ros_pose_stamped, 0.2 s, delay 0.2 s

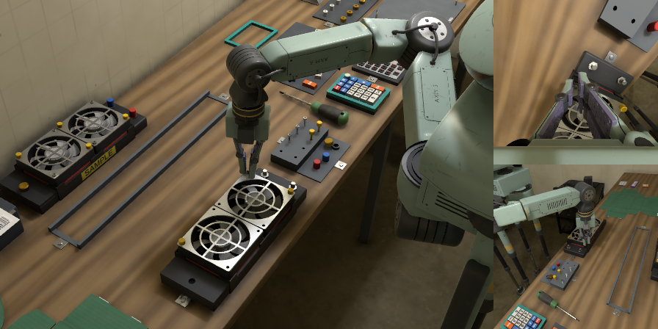R 616 1 80, 0 0 -100, -87 -50 0, 7. Base. Camera 20 813 1025, 43 -59 -68, -80 -60 1
pose: {position: {x: 0.6161, y: 0.0008, z: 0.0796}, orientation: {x: -0.866, y: 0.501, z: 0.001, w: 0.001}}
gripper: {position: 0.0074}
base: {forward: 0.0000, left: 0.0000, turn_left: 0.000}

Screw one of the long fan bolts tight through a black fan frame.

pose: {position: {x: 0.6131, y: -0.0005, z: 0.0796}, orientation: {x: -0.614, y: 0.789, z: 0.000, w: 0.001}}
gripper: {position: 0.0004}
base: {forward: -0.0001, left: -0.0001, turn_left: 0.000}
